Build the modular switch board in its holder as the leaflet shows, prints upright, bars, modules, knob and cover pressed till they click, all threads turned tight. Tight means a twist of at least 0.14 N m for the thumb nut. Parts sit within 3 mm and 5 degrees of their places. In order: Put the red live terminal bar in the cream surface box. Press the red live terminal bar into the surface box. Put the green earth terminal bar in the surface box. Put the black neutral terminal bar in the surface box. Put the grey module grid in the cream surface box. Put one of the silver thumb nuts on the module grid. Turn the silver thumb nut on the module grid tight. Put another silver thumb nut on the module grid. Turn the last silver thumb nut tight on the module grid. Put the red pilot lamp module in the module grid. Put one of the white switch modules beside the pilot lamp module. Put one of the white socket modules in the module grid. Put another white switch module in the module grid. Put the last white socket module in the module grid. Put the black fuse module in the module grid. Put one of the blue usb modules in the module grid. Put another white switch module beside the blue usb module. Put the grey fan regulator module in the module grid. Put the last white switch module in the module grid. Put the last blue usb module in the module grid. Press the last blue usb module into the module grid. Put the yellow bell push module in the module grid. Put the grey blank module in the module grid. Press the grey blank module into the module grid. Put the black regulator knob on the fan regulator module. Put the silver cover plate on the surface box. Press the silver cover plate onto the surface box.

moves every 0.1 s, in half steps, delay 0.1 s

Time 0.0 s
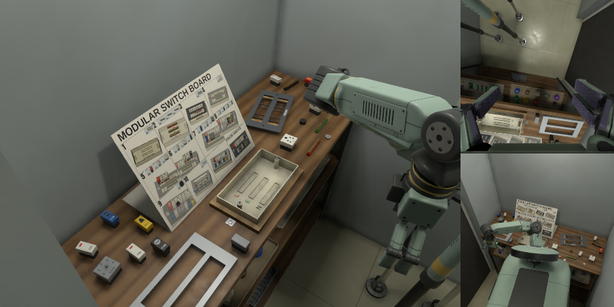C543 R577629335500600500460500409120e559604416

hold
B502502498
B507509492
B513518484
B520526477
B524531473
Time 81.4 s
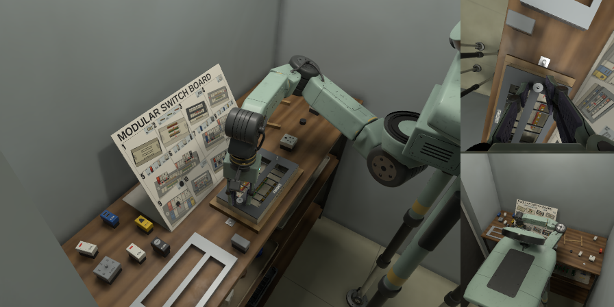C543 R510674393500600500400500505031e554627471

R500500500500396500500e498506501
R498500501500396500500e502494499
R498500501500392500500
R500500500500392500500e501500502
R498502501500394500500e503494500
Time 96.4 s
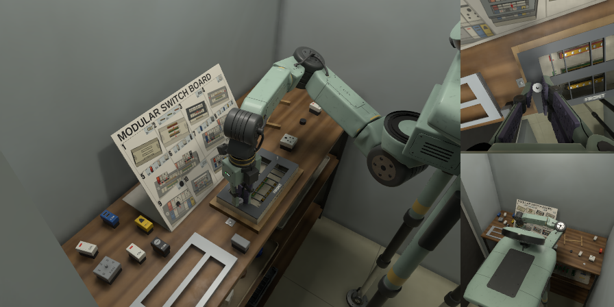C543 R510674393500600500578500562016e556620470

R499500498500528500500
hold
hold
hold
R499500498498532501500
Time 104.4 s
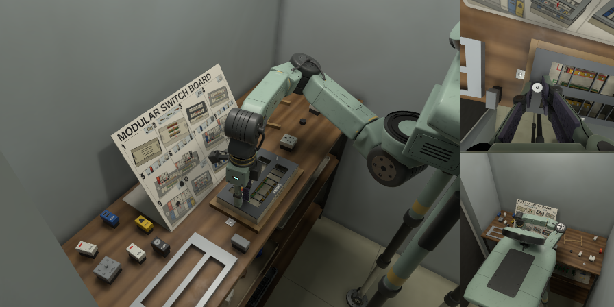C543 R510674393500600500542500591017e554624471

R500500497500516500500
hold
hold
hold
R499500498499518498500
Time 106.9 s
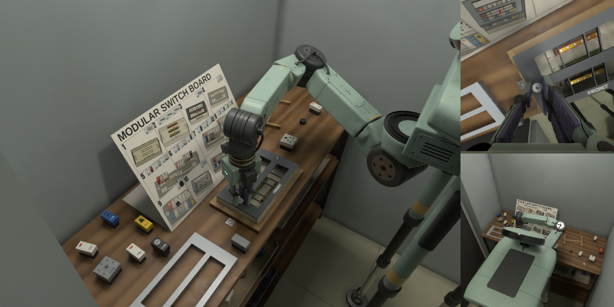C543 R510674393500600500588500547017e557618470

hold
R499500498
hold
R499500498500500500510
hold
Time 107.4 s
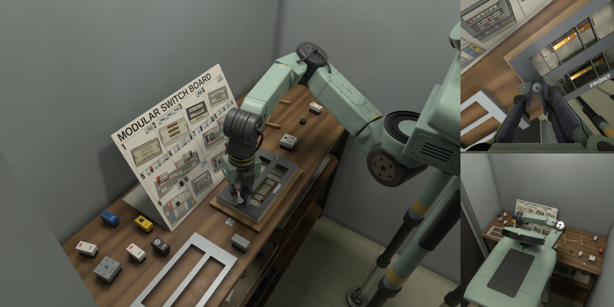C543 R510674393500600500593500536016e557616470

R500498500
R503496500
R501492502
R501480502
R507468508500498500500e510496505
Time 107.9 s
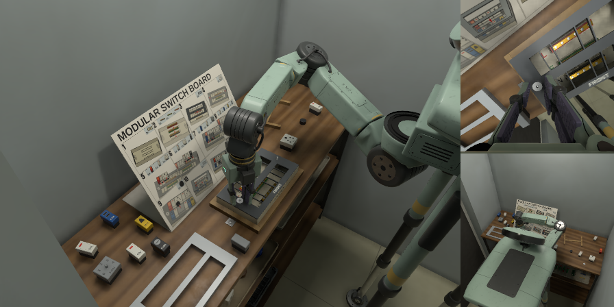C543 R510673393500600500593500536026e557616470

R526470530500484500500
R544482554500470500503
R560492573500462500500
R566498580500458500500
R570500585502454499500e601526553
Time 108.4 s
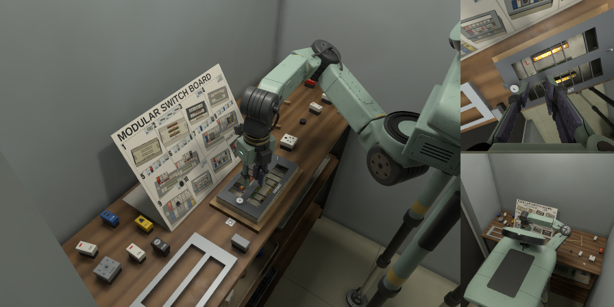C543 R522667408499600500580501560029e574620481

R569500583500456497500e609518544
R571500586500456497500e623512536
R571500586502454499500e630508525
R570500585502456499500e637498512
R570500585500456497500e643490498
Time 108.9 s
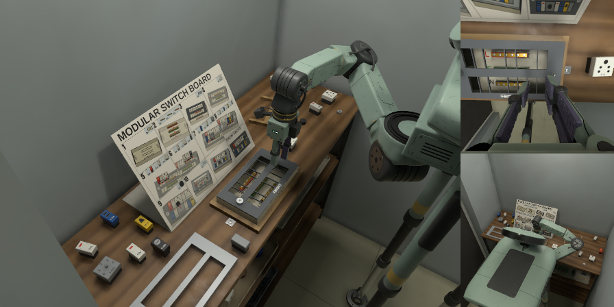C543 R541667431499600500549500587029e608624489

R571500586500454497500e641494487
R569502583502456499500e635494473
R570502585502456499500e629502466
R569500583500456500500e618500456
R570498585500454500500e613496448
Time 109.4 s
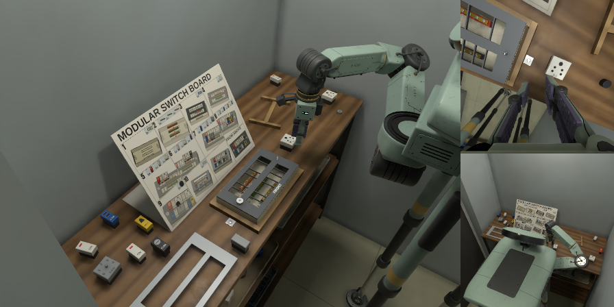C543 R559667452500600500513500599029e638623484

R570500582502456499500e598496445
R570500585502456499500e587488438
R570500588502454499500e577488439
R571500586502454499500e562490444
R569500583502454499500e550506457
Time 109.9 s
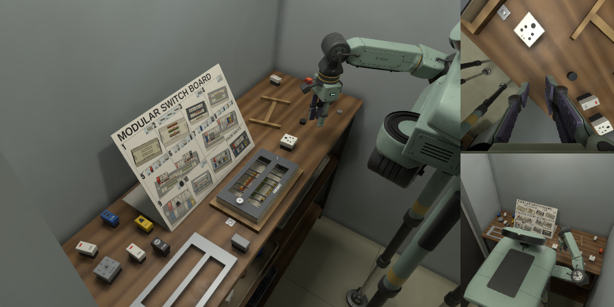C543 R580667477500600499467500594029e668622466

R569500583502456499500e540500460
R569500583502456499500e531498465
R570500585502454499500e525490468
R566500583502454499500e519500479
R562500578502454499500e511496485
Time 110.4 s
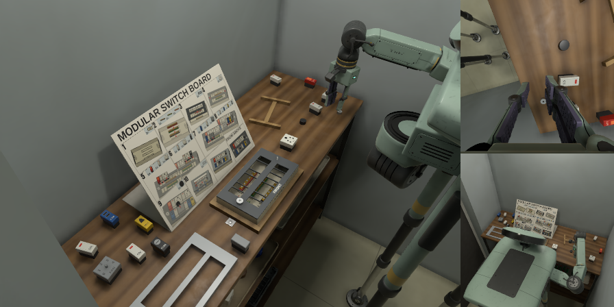C543 R599667500500600499431500573029e677623457

R555504567500458500500e506494489
R539514548502474499500e505498493
R519522526e504510499
R506518510e503508500
Re502502499
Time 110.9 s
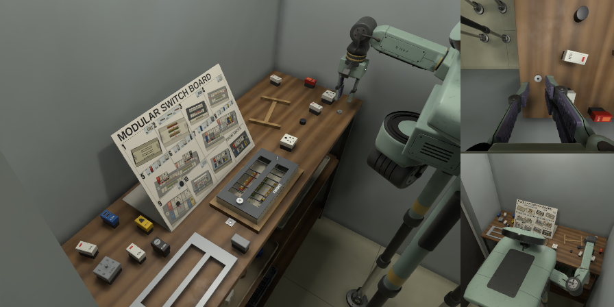C543 R608670511500600499418500558029e678623456

hold
hold
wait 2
R498500501
hold
hold
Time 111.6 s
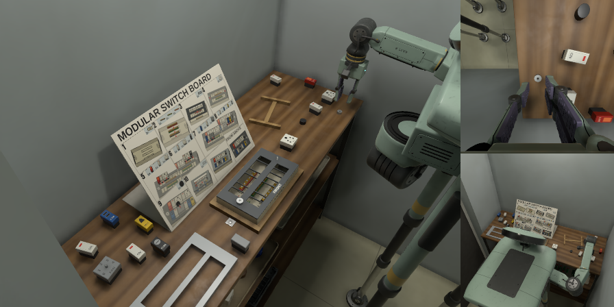C543 R608671511500600500418500558029e678623456

hold
R500516500
R500534503
R500550503
R500556503
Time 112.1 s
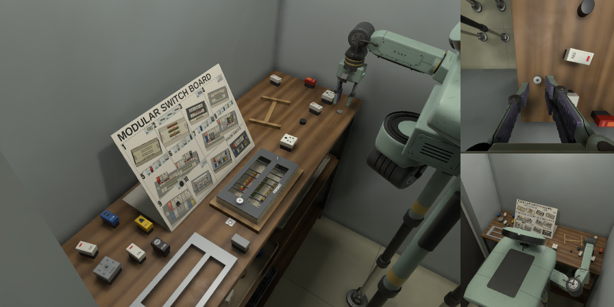C543 R608676511501600500418500558029e678625456

R498550501
R500536500
R500520500
hold
hold
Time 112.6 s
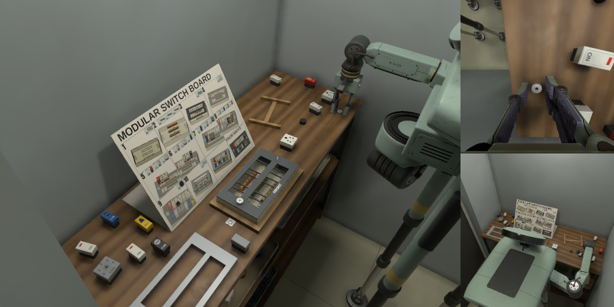C543 R608686512500600500418500558029e679631457

R500500500500500500479
hold
hold
hold
hold
hold
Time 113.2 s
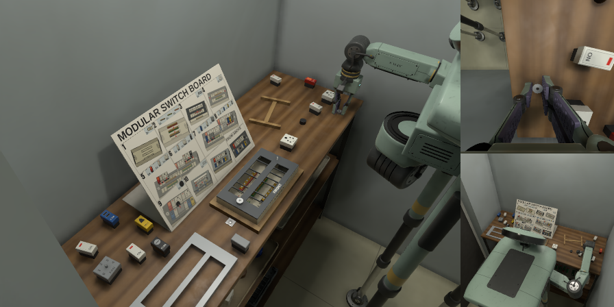C543 R608686512500600500418500558017e679631457

hold
hold
R500482500
R499460498
R495434494
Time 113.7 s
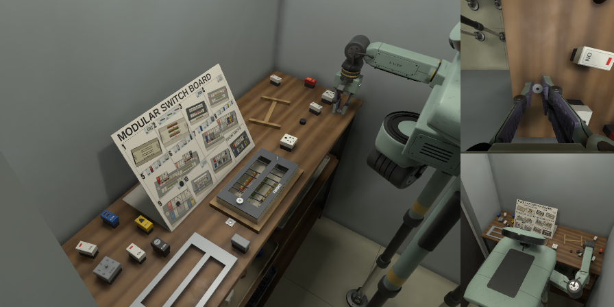C543 R608683512500600500418500558017e679629457

R488424486500496500500
R475436471500480500500
R461458457498460501500
R445482442498444501500
R433494428500434500500
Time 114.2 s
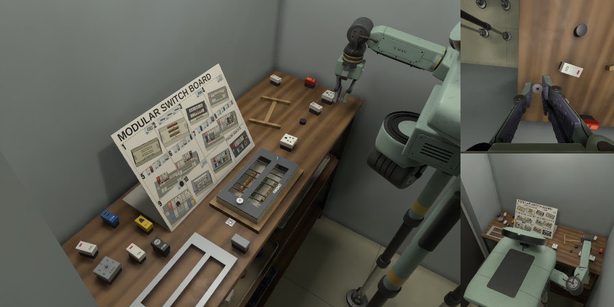C543 R601668504500600500408500540017e676623458

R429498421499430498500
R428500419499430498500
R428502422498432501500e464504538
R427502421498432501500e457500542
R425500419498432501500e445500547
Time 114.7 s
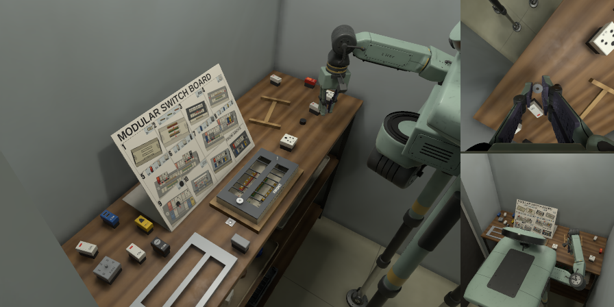C543 R584667485501600501402501483017e670624465

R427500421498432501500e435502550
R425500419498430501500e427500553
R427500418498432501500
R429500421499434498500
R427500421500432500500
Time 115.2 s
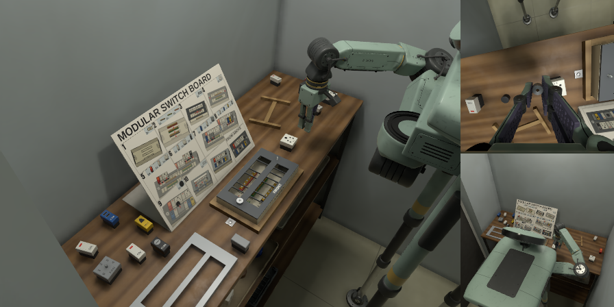C543 R562667461500600501437501423008e645623481

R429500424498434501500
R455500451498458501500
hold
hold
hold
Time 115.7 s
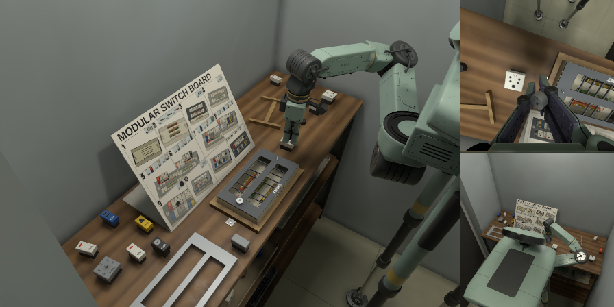C543 R550667448500600501470501405007e630623487

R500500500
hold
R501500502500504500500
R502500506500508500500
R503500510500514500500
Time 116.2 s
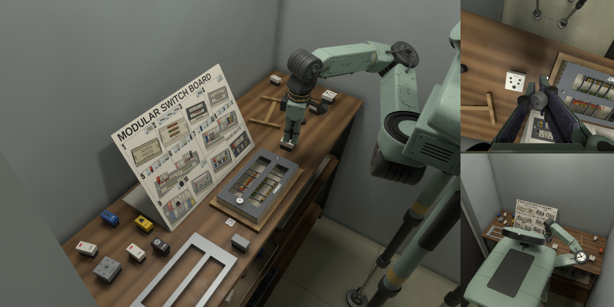C543 R551667449500600501467501405007e631623486

R505502512500520500500
R506502513500524500500
R506502516500528500500
R508500519500532500500
R508500519500534500500
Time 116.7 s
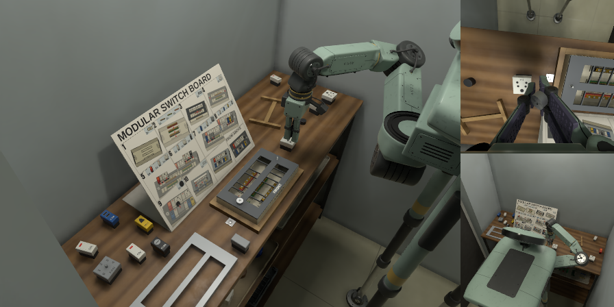C543 R552668453500600501446500416007e636621485

R508502519500536500500
R508502522500536500500
R508502522500536500500
R510502521500536500500e522484486
R510502521500536500500
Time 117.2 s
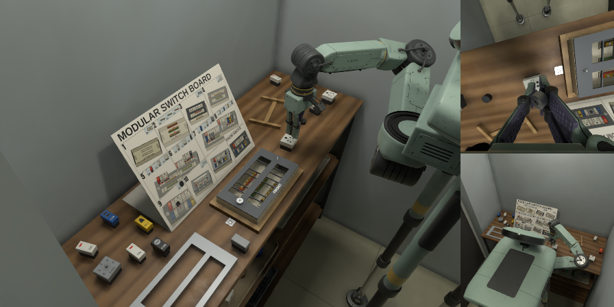C543 R554668458500600500423500437007e640619483

R510500521500536500500
R508500519500536500500
R508502519500534500500
R508502522500536500500
R508502522500536500500
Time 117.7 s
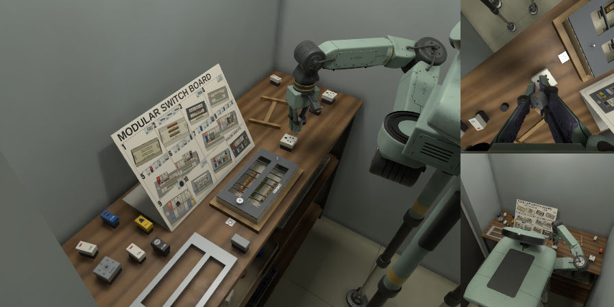C543 R557669464500600500405500469007e646615479

R510502521501536502500
R510502521501536502500
R510502521500536500500
R508502519500534500500
R508500522500536500500e507504496
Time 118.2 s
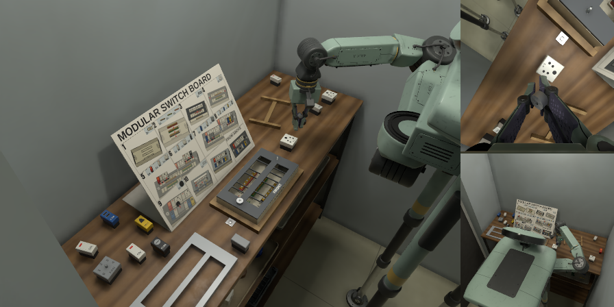C543 R560669470500600500400500503007e650613476

R508500522500536500500e510516502
R508502519500536500500e507510499
R508502519502536499500
R507504518502536499500
R507504515500534500500
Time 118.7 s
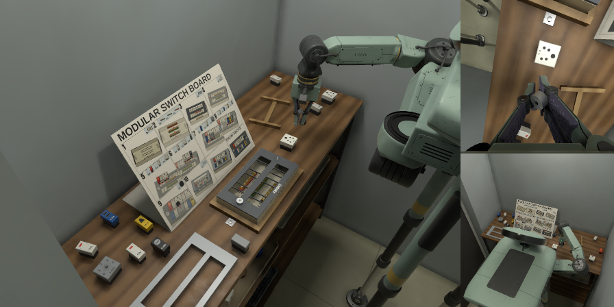C543 R562670475500600500406500533007e652615475

R506504510500532500500
R503506510500528500500e505512503
R505510512500520500500e503528510
R505518512500512500500e506530510
R505532512500506500500
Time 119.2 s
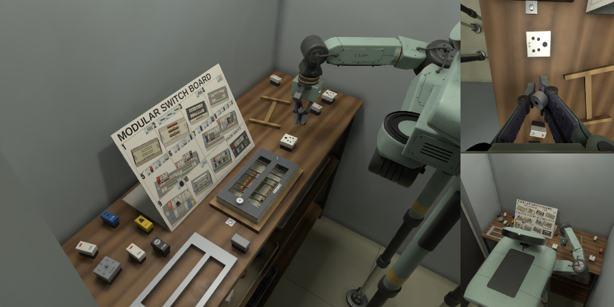C543 R563672478500600500417500556007e653617475

R504542507
R501546504
R500544500
R499536498
R500524500501500502517
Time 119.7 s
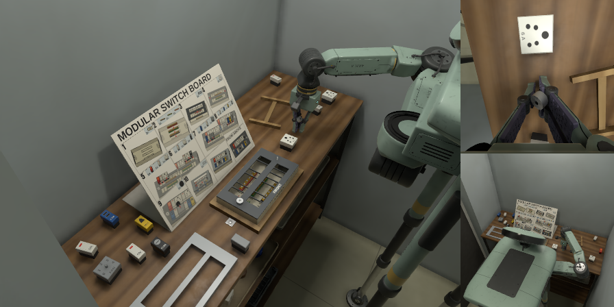C543 R564684479500600500418501557007e654623477

R500512500
hold
hold
hold
hold
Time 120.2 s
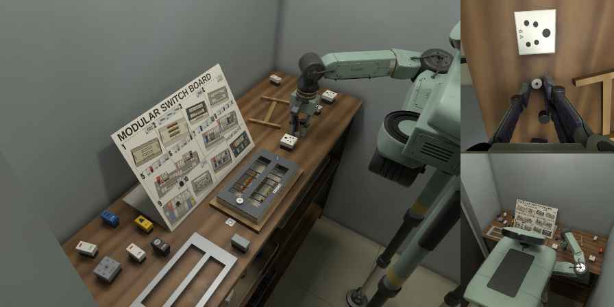C543 R564686479500600500418500557024e654624477

hold
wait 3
R499500496500500500505
R497500490
R495500488
R497500490
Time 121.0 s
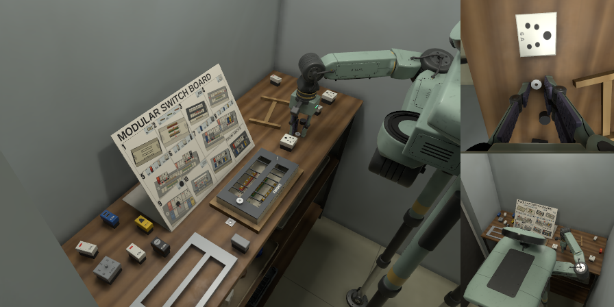C543 R563685478500600500418500557029e654623477

hold
R499498498
R500500500499500498480
R500500500
hold
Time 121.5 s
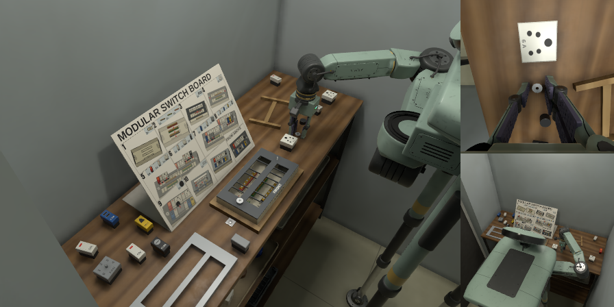C543 R563685477500600500418500557029e653623477

hold
hold
hold
hold
hold
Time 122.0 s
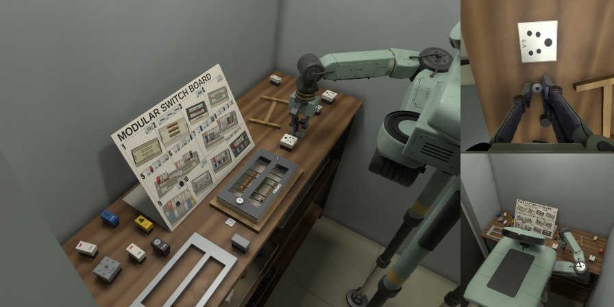C543 R563685477500600500418501557017e653623477

R500482500
R499462498
R496436493
R491422484500496500500
R485436476500474500500
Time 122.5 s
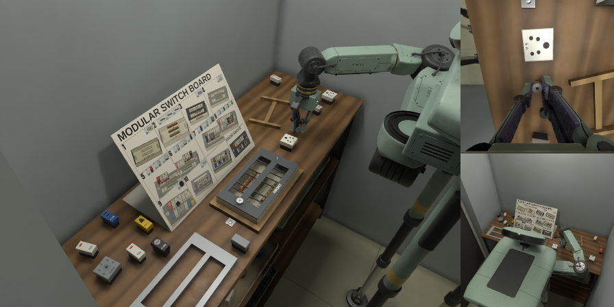C543 R563677476500600500418500557017e653619476

R481460469500450500500
R480482467499434498500
R480492464499428498500
R476498460500426500500
R474500454500424500500
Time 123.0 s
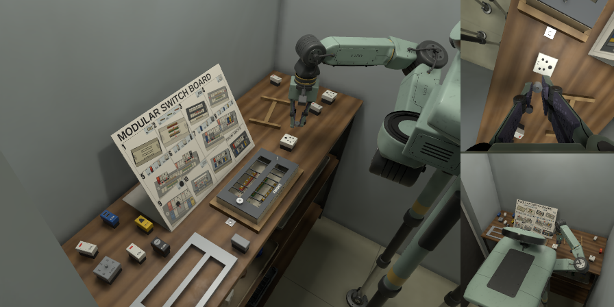C543 R558667468500600500401500514017e646619480

R472500453500424500500
R471500451500422500500e449516523
R471502451500424500500e454488511
R472500453499426498500e458478507
R474500451499424498500e451498513
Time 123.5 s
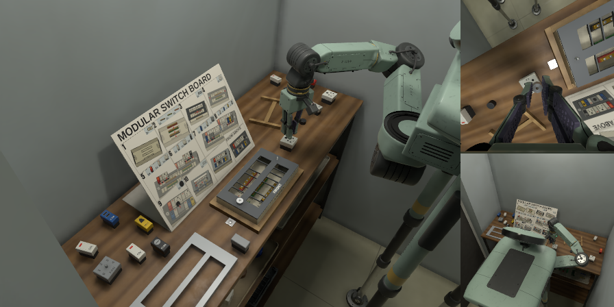C543 R550667454501600501420501440017e631621486

R472500453498422501500e441518517
R472500453498424501500e439518515
R474500454500426500500e447488503
R476502460500426500500e456486501
R481504469500432500500e460506505
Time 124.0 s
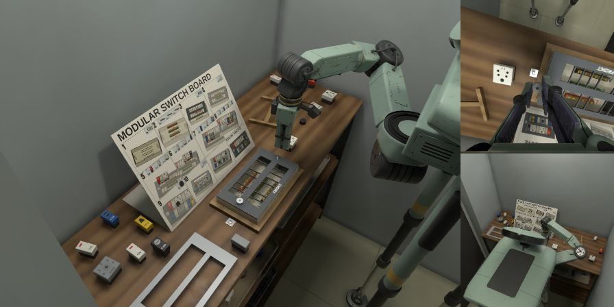C543 R543667442500600501473501404017e619622488

R488514476498460501500
R491522484498488501500
R495516491500498500500
hold
hold
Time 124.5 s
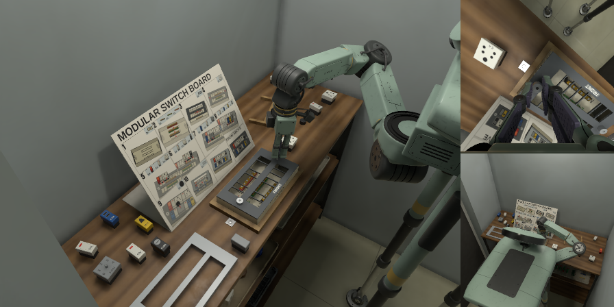C543 R540671436500600501505501400017e611624489

hold
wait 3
R500506500
R502512499
R502514499
R500512500498500501500
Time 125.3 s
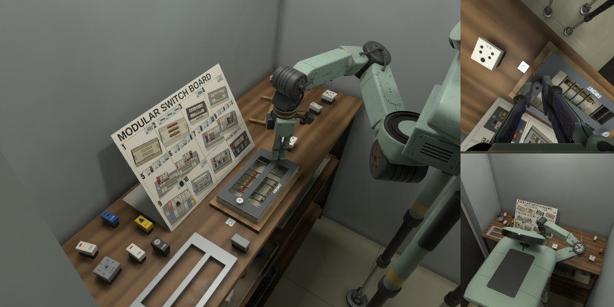C543 R540672436500600501505501400017e611624490

R500508500
hold
hold
hold
R500500500500546500504
R500500500499590498500
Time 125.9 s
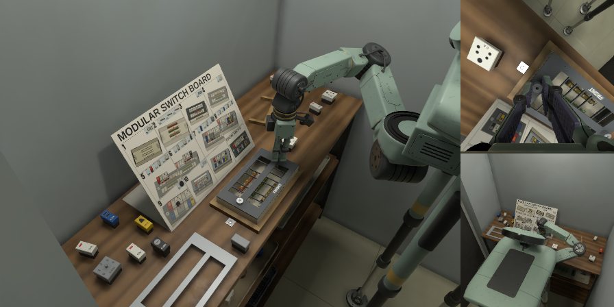C543 R540674436499600500502500400017e612626490

R502500499499608498500e518442482
R500500500500608500500e514450483
R500500500500606500500e505482493
R500500500500608500500e500502500
R500500500500610500500e502496499
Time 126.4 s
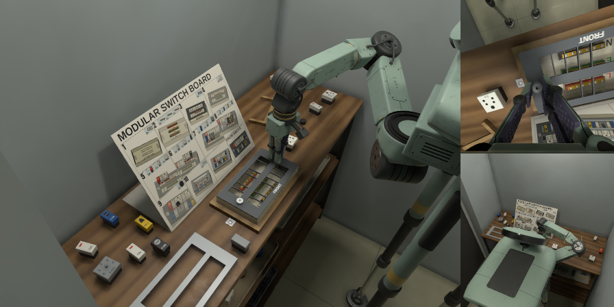C543 R540674436500600500417500445017e615615487

R502498499500608500500e503494497
R502498499500606500500e502492496
R500500500500606500500e498504501
R500500500500608500500e497502500
R499500498500608500500e497500500
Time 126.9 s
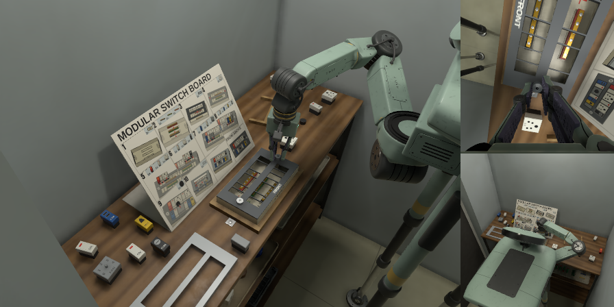C543 R540674436500600500409500541017e615615486

R499500498500610500500e496504501
R500500500500606500500e499498498
R500500500500608500500e498504501
R500500500500610500500e499500498
R498500501500608500500e497502500
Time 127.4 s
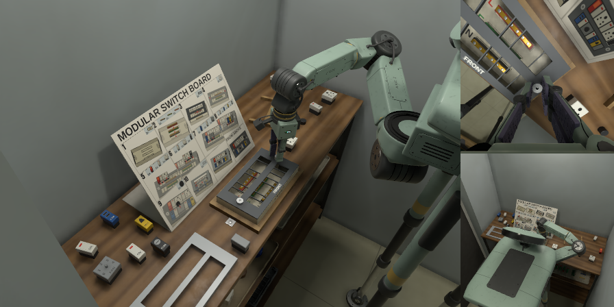C543 R540674436500600500498500600017e615615487

R500500500500608500500e497508503
R500500500500610500500e499498498
R500500500500608500500e500494497
R500500500500606500500e502492496
R500500500500606500500e497502500
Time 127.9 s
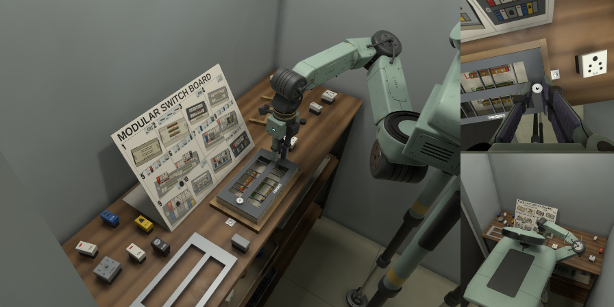C543 R540674436500600500578500562017e615615487

R500500500500608500500e497502500
R498500501500610500500e498502501
R500500500500610500500e505482493
R500500500500600500500
R500500500500564500500
